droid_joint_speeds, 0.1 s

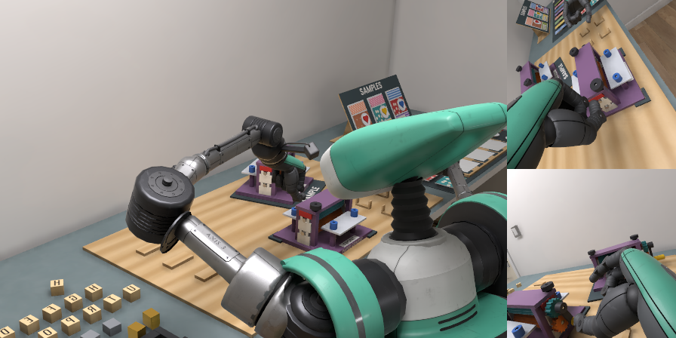R joints 76 45 2 30 110 -100 -26, 607 -438 943, -6 94 -35, 89 21 42, 32, tips 15 14 124, 15 79 125, 7 44 74, -10 40 66, -21 39 59. L joints 133 27 -95 97 111 -56 4, 508 -74 979, 1 -1 -100, -39 92 -1, 0, tips 35 -65 102, 20 -42 64, 6 -40 64, -10 -37 58, -22 -37 54. Torso joints 123. Base. Camera -492 747 1566, 76 -54 -37, -58 -82 2

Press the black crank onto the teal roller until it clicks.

[-0.01, 0.00, 0.00, 0.01, 0.00, 0.01, 0.01, 0.67, 0.000, 0.000, 0.000, 0.000, 0.000, 0.000, 0.000, 0.000, 0.000, 0.000, 0.000, 0.000, 0.000, 0.000, 0.000, 0.00, 0.01, 0.00, 0.00, 0.00, 0.00, 0.00, 1.00, 0.000, 0.000, 0.000, 0.000, 0.000, 0.000, 0.000, 0.000, 0.000, 0.000, 0.000, 0.000, 0.000, 0.000, 0.000, 0.000, 0.000, 0.000, 0.00]
